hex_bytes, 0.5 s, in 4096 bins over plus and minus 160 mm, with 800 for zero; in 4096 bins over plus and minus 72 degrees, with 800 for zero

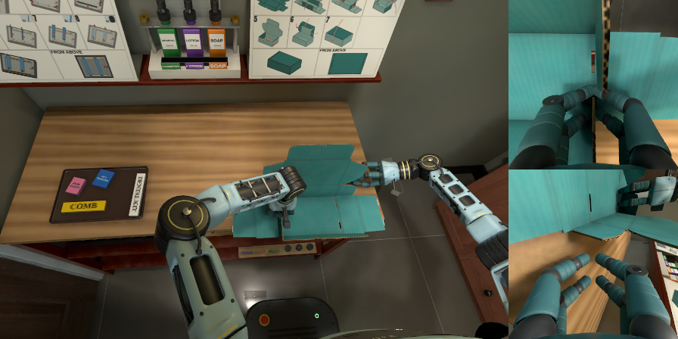R 402 816 422, -88 46 6, -46 -89 3, 6, tips 19 -12 131, 19 11 131, -19 11 131, -19 -11 131. L 129 841 303, 0 100 3, -100 0 -6, 0, tips 18 6 130, 19 -4 129, -19 -5 130, -19 8 130. Base. Camera 1637, 5 88 47, 100 -6 0

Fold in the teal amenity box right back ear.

9AB7EC7DD80880A7FBF238008008008008008008008008008008008007FE805802800800800FFF800800800800800800800800800800800800800800800
